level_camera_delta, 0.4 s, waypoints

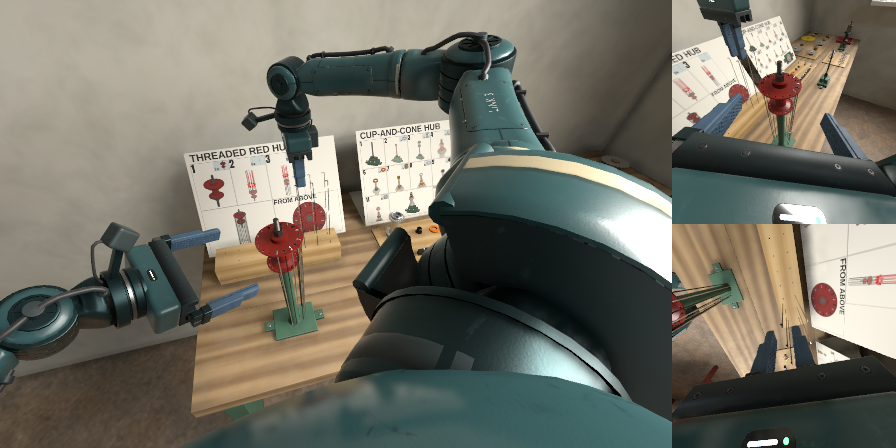R -82 368 549, 0 100 0, -26 0 97, 22. L -163 345 285, 67 34 66, 63 21 -75, 110. Base. Head -55 43. Camera 659, 0 68 73, 100 0 0

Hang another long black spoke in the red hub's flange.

R500512499500500500500 L500500500 B500500500 E500500
